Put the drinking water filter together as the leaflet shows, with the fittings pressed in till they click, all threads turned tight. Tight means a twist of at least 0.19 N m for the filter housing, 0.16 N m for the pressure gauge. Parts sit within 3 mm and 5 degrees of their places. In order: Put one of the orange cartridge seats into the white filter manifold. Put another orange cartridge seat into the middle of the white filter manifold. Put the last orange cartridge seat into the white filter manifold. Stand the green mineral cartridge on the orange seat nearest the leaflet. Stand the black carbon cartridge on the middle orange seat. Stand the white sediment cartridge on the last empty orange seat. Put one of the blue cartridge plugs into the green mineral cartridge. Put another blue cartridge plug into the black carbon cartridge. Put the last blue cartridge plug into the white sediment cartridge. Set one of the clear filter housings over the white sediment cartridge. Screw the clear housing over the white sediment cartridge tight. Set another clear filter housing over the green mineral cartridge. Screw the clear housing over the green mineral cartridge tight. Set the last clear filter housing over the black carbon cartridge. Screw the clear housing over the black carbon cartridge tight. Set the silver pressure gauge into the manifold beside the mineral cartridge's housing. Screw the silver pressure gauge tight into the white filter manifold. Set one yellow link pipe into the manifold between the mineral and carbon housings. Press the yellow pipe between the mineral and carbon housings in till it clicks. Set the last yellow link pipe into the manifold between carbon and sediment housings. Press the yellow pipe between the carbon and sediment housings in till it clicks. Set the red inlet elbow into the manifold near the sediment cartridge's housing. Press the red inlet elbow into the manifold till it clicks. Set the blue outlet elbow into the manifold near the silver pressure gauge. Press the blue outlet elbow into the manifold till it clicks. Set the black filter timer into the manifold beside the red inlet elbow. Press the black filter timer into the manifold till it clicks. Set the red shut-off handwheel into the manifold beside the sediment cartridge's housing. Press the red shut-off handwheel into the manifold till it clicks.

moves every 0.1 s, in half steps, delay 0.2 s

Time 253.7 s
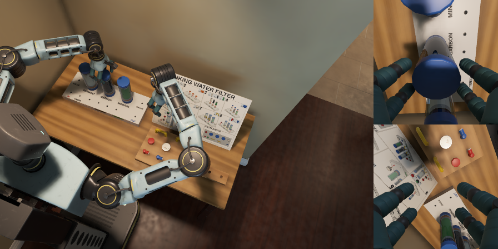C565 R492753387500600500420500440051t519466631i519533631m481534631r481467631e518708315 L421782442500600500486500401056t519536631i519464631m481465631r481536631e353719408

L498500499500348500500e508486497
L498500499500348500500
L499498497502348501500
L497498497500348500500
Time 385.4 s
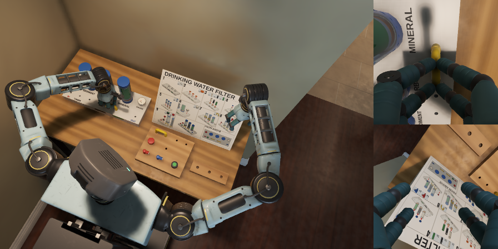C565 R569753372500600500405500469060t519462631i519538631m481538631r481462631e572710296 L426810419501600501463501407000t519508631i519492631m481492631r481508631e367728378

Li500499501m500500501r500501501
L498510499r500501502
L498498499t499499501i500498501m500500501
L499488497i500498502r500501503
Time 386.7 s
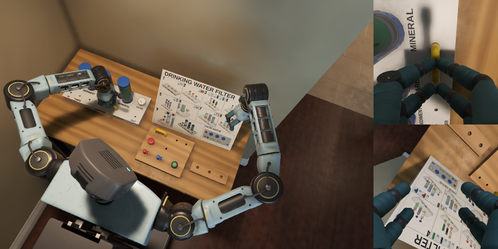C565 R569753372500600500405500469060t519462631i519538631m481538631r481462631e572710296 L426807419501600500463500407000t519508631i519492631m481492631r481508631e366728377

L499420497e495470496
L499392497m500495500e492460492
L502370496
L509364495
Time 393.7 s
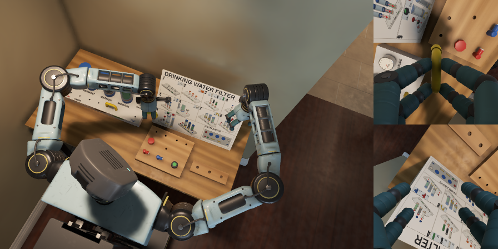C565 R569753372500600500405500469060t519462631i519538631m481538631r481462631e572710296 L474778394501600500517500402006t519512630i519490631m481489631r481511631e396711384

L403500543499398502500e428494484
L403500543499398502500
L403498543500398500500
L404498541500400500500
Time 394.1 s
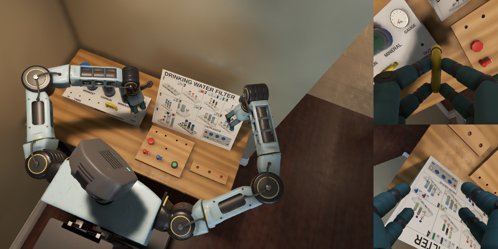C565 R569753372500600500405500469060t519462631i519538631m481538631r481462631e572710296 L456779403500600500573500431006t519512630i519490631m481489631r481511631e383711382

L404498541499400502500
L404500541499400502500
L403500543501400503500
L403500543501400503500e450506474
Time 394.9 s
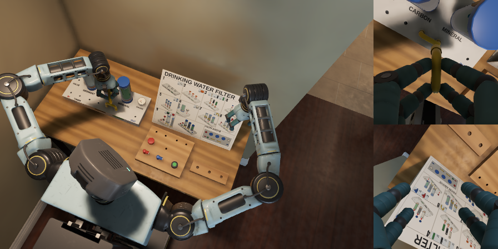C565 R569753372500600500405500469060t519462631i519538631m481538631r481462631e572710296 L427779416500600500596500529006t519512630i519490631m481489631r481511631e363713373

L406502542501400503500
L409518539501404503500
L417540536501414503500
L441576525499438502500e496518500
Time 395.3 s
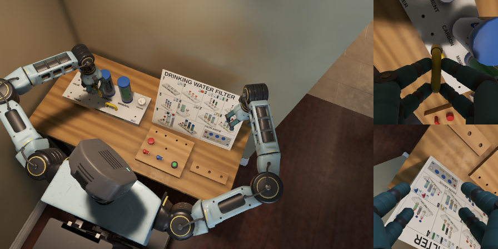C565 R569753372500600500405500469060t519462631i519538631m481538631r481462631e572710296 L410779425500600500559500580006t519512630i519490631m481489631r481511631e357716370

L466600514e503528508
L488600503502486501500e506534511
L496582498e505530509
L499550497
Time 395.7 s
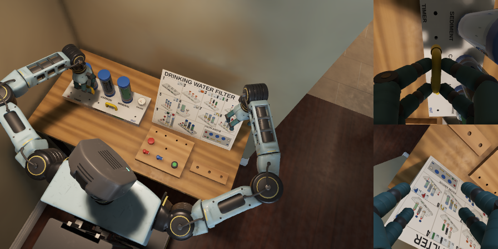C565 R569753372500600500405500469060t519462631i519538631m481538631r481462631e572710296 L403793428500600499536501593006t519512630i519490631m481489631r481511631e356720370

L500524496
hold
hold
hold
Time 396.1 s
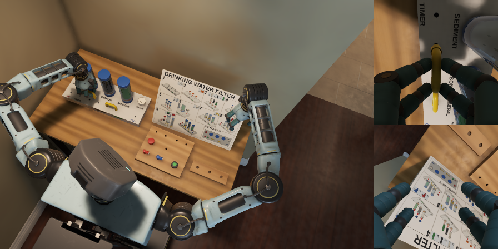C565 R569753372500600500405500469060t519462631i519538631m481538631r481462631e572710296 L403799428500600500535500594006t519512630i519490631m481489631r481511631e357723370

hold
hold
L501498498
L503498497
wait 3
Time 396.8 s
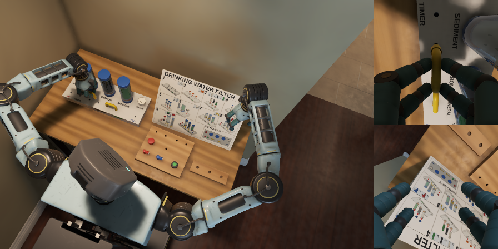C565 R569753372500600500405500469060t519462631i519538631m481538631r481462631e572710296 L403799428500600500535500594006t519512630i519490631m481489631r481511631e357723370

hold
L501512498
L503524497499498497500
L504538495
L504542495502498496500
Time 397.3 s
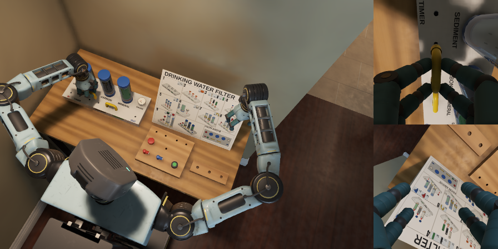C565 R569753372500600500405500469060t519462631i519538631m481538631r481462631e572710296 L403800428500600500535500594006t519512630i519490631m481489631r481511631e357723371

L504538495
L502530496
L502522496
L501518498
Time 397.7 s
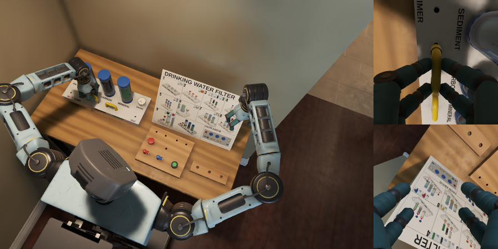C565 R569753372500600500405500469060t519462631i519538631m481538631r481462631e572710296 L404807427501600500534499594006t519512630i519490631m481489631r481511631e358725372

hold
hold
hold
hold
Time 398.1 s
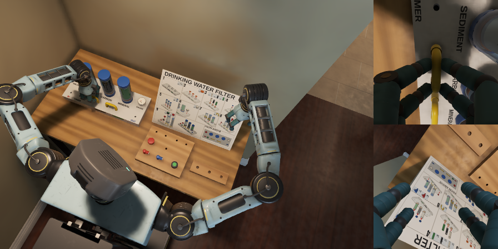C565 R569753372500600500405500469060t519462631i519538631m481538631r481462631e572710296 L404810428501600501534499594006t519512630i519490631m481489631r481511631e358726372

L499508497
L499516497
L499516497
hold
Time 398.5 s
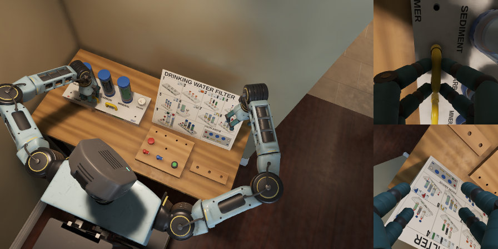C565 R569753372500600500405500469060t519462631i519538631m481538631r481462631e572710296 L404811427501600501534499594006t519512630i519490631m481489631r481511631e359726372

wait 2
Lt500490496i500517492m500517492r500482492
Lt500497499i500506498m500506498r500494498
Lt500501500i500499500m500499500r500501500
L501498498t500503500i500497500m500497500r500503500
L500490500t500505500i500495500m500495500r500505500
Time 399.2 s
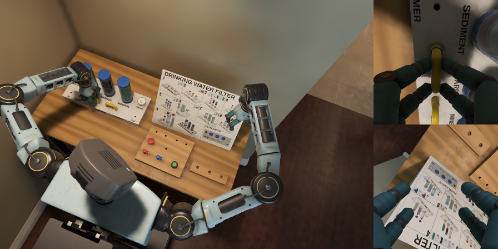C565 R569753372500600500405500469060t519462631i519538631m481538631r481462631e572710296 L404812427501600501534499594008t519513631i519489631m481488631r481512631e359726372

L498480499t500507500i500491500m500492500r500508500
L498472499499500502500i500493500r500506500
L498470499498500504500t500503501m500496500
L498478499r500501500
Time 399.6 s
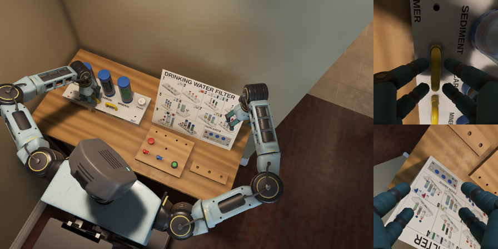C565 R569753372500600500405500469060t519462631i519538631m481538631r481462631e572710296 L404809428501600501534499594023t519520631i519481631m481481631r481520631e358726372

hold
hold
hold
hold
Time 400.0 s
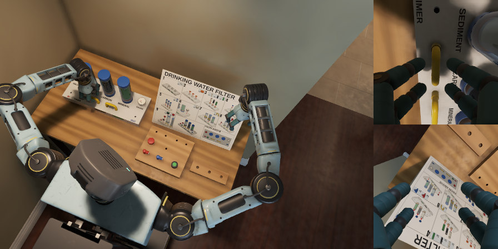C565 R569753372500600500405500469060t519462631i519538631m481538631r481462631e572710296 L404807428500600500534500594025t519520632i519480631m481480631r481520631e358725372

Lt500488500i500512500m500512500r500488500
hold
hold
hold
hold
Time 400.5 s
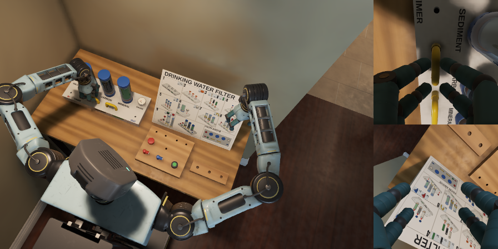C565 R569753372500600500405500469060t519462631i519538631m481538631r481462631e572710296 L404807428500600500534500594004t519510632i519490631m481490631r481510631e358725372

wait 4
L501506498
L501512498
L499518497
L499520497
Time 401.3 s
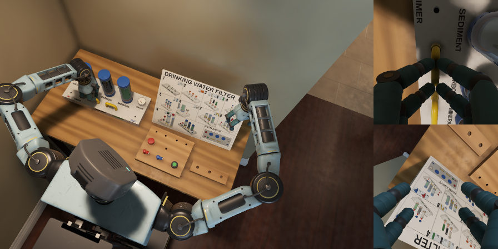C565 R569753372500600500405500469060t519462631i519538631m481538631r481462631e572710296 L404808428500600500534500594001t519509632i519491631m481492631r481508631e359725372

L499522497
L499524497t500499499i500501500
L498524499t499499499
L498522499t499498499m500499501
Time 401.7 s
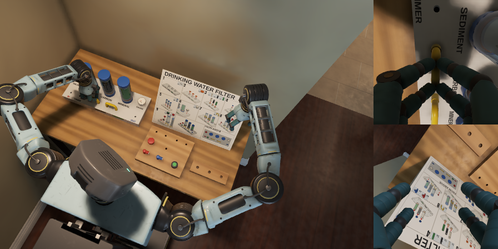C565 R569753372500600500405500469060t519462631i519538631m481538631r481462631e572710296 L404810428500600500534500594000t519509631i519492631m481492631r481508631e359726373

L498512499m500498502
L498500499
L498490499t499497500m500498503r500500501
L498482499
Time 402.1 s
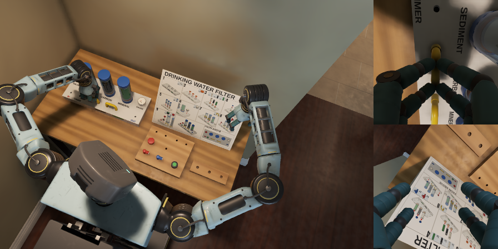C565 R569754372500600500405500469060t519462631i519538631m481538631r481462631e572710297 L404810428500600500534500594000t518508631i519492631m481492631r481508631e359726373

L499482497t501500500m500500499
Lm500502497
Lm500501498
Lt500501500r500500499
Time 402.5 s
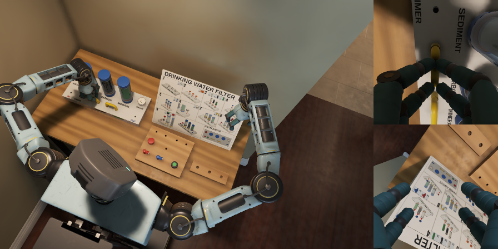C565 R569753372500600500405500469060t519462631i519538631m481538631r481462631e572710296 L404807428500600500534500594000t519508631i519492631m481492631r481508632e358725372

hold
hold
L499508497
L499516497
L499522497
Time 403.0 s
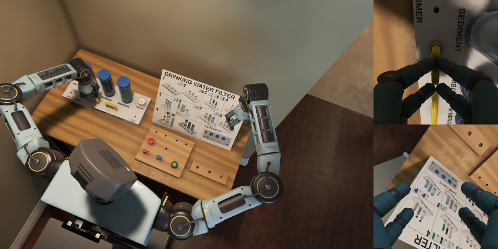C565 R569753372500600500405500469060t519462631i519538631m481538631r481462631e572710296 L404808428500600500534500594000t519508631i519492631m481492631r481508631e358725372

L498524499e513502510
L498526499i500499500
L498530499t500500501m500500501r500500501
L498530499
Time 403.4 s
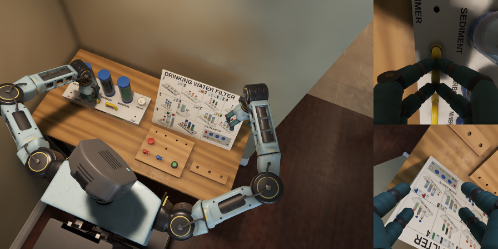C565 R569753372500600500405500469060t519462631i519538631m481538631r481462631e572710296 L404810428500600501534500594000t519508630i519492631m481492630r481508630e359725373

L498528499t500500502m500500502r500501502
L496516498m500500502
L496504498t499501502i500500501r500502502
L496490498
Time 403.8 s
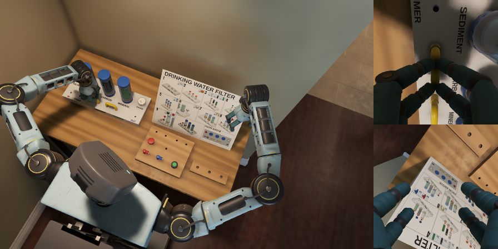C565 R569753372500600500405500469060t519462631i519538631m481538631r481462631e572710297 L404810428499600501534499594000t519507631i519491631m481491632r481508631e360725373

R497498501 L496482498t500501499i500501500m500501499r500500499
L497480497t500501498i500502500m500502498r500499498
L499484497m500501496
L500490496m500501498
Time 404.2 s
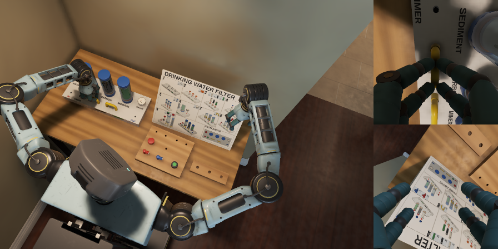C565 R569754373500600500405500469060t519462631i519538631m481538631r481462631e572710296 L404808428500600500534500594000t518508631i519491631m481492632r481508631e359725372

Lt500500501m500499500
Li500499500r500500501
hold
L499490497t500512500i500487500m500488501r500512501
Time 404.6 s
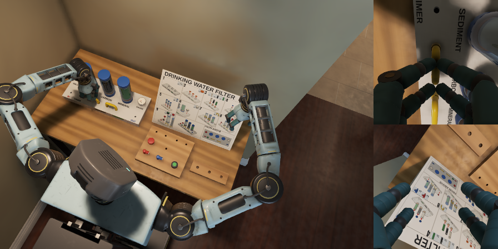C565 R569753372500600500405500469060t519462631i519538631m481538631r481462631e572710296 L404807428500600500534500594000t518509631i519492631m481492630r481508631e359725372

L499470497r500512500
L501440498
L501408498
L501382498t500501500
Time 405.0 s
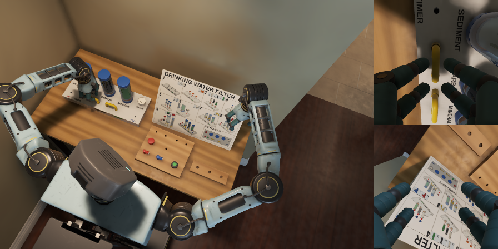C565 R569753372500600500405500469060t519462631i519538631m481538631r481462631e572710296 L404802428500600500534500594023t518520631i519481631m481481631r481519631e358724371

L502366496
L514374482e496462489
L538398458e499468493
L564430432e503474497
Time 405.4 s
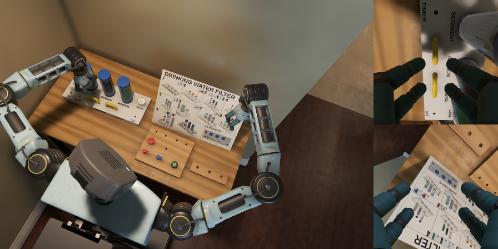C565 R569753372500600500405500469060t519462631i519538631m481538631r481462631e572710296 L405782427500600500534500594025t518520631i519480631m481480631r481520631e355719369

L583462414499502502500e509482504
L594482403e514482508
L601494397498504499500
L601500396
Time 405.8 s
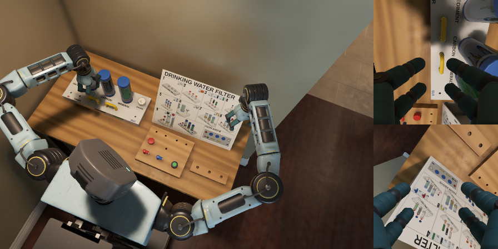C565 R569753372500600500405500469060t519462631i519538631m481538631r481462631e572710296 L416775416499600501535500594025t518520631i519480631m481480631r481520631e356716368

L601502396
L600502395498502499500
L600500395
L600500395498502499500e570468534
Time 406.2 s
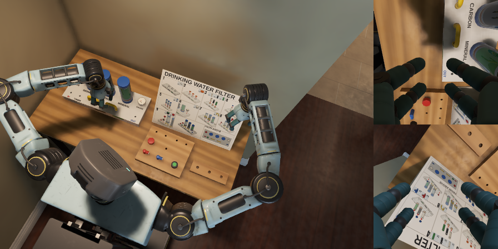C565 R569753372500600500405500469060t519462631i519538631m481538631r481462631e572710296 L432775399499600501536500593025t518520631i519480631m481480631r481520631e361713372

L600500395
L600502393498504499500
L600502393
L599510397
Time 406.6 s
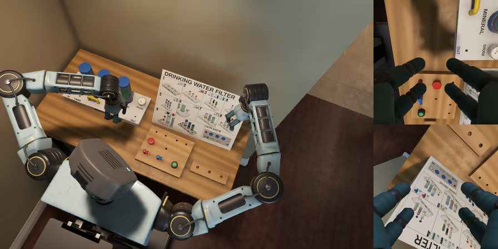C565 R569753372500600500405500469060t519462631i519538631m481538631r481462631e572710296 L448775383499600501537500593025t518520631i519480631m481480631r481520631e373708377

L593524401499502497500e612484522
L574554419e601500519
L547590446
L523618471
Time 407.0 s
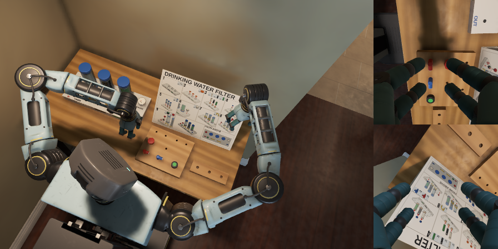C565 R569754372500600500405500469060t519462631i519538631m481538631r481462631e572710296 L463778368499600501538499592025t518520631i519480631m481480631r481520631e391704381

L507632488
L501624494
L498602495
L498572495499502497500
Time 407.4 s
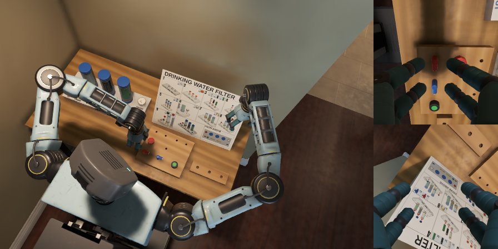C565 R569754372500600500405500469060t519462631i519538631m481538631r481462631e572710296 L466797365499600500538500592025t518520631i519480631m481480631r481520631e399712384

hold
hold
hold
hold
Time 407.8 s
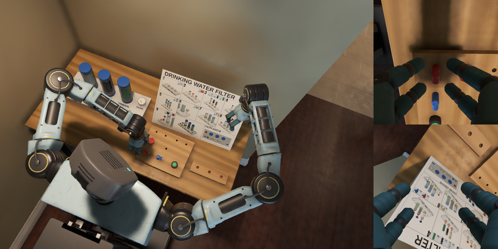C565 R569753372500600500405500469060t519462631i519538631m481538631r481462631e572710296 L466806364500600500539500592025t518520631i519480631m481480631r481520631e401717385

hold
L498500499
hold
L497502501
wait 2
L496500498
hold
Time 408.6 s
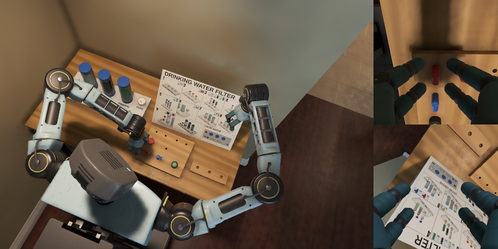C565 R569754372500600500405500469060t519462631i519538631m481538631r481462631e572710296 L466807365500600500539500592025t518520631i519480631m481480631r481520631e401717385

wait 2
L501512498500502500500
L503526499500504500500
L503544497e521520502
L503554497500506500500
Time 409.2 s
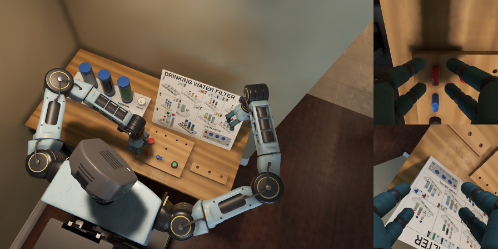C565 R569753372500600500405500469060t519462631i519538631m481538631r481462631e572710296 L466808364500600500540500592025t518520631i519480631m481480631r481520631e402718385

L501554498
L501546498
L498530499
hold
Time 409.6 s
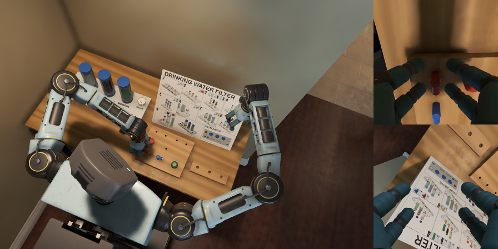C565 R569754372500600500405500469060t519462631i519538631m481538631r481462631e572710296 L467816364499600500542501591025t518520631i519480631m481480631r481520631e405722386

hold
hold
hold
Lm500513498r500488498
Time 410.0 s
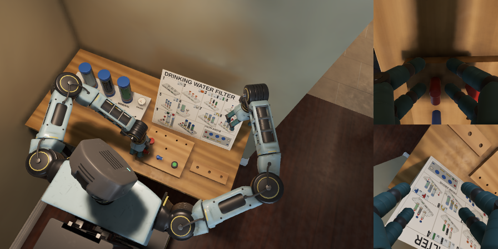C565 R569753372500600500405500469060t519462631i519538631m481538631r481462631e572710296 L467819364500600500542500591025t518520631i519480631m481480631r481520631e406724386

Lm500517494r500483494
Lm500517494r500483494
Lm500516493r500484493
Lm500516493r500484493
hold
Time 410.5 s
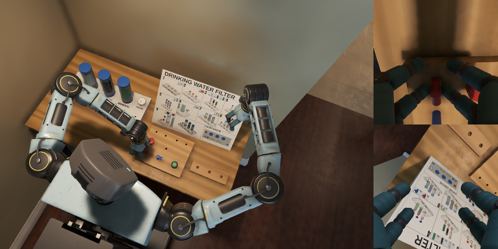C565 R569754372500600500405500469060t519462631i519538631m481538631r481462631e572710296 L467819364500600500542500591025t518520631i519480631m481487630r481513630e406724386

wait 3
L498480499
L498458499
L496428500
L493404501
L480386511
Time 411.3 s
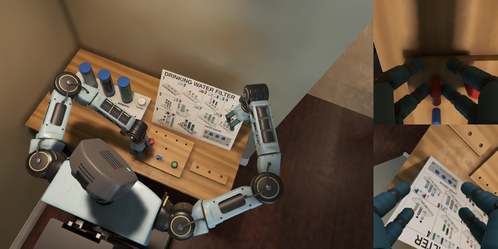C565 R569754372500600500405500469060t519462631i519538631m481538631r481462631e572710296 L467815364500600500542500591025t518520631i519480631m481487630r481513630e404721386

L466378524500498500500e433436484
L442390543
L421408557
L402438571499498502500
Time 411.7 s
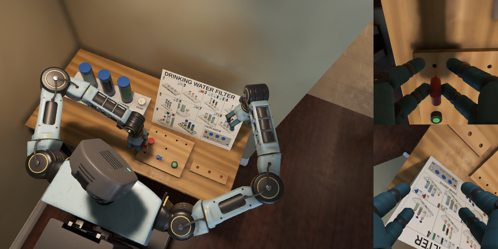C565 R569754372500600500405500469060t519462631i519538631m481538631r481462631e572710296 L464797367500600500542500591025t518520631i519480631m481487630r481513630e393711384

L392462580
L386484584499498502500
L385494585
L382498587502498501500
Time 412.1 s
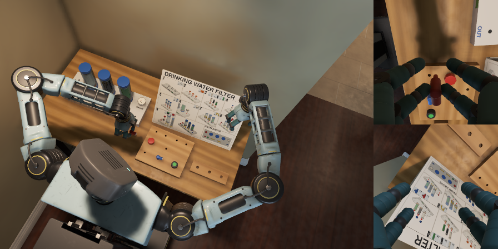C565 R569754372500600500405500469060t519462631i519538631m481538631r481462631e572710296 L449787378500600500541500591025t518520631i519480631m481487630r481513630e373711378

L382500587501496503500e413530449
L381502588e425528451
L382502587e439526454
L382500587501498503500e446534457
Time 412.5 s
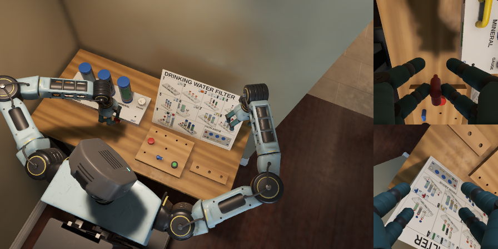C565 R569753372500600500405500469060t519462631i519538631m481538631r481462631e572710296 L431787393501600500540500592025t518520631i519480631m481487630r481513630e358716370

L382500587
L380500586501496503500
L380502588
L381502588
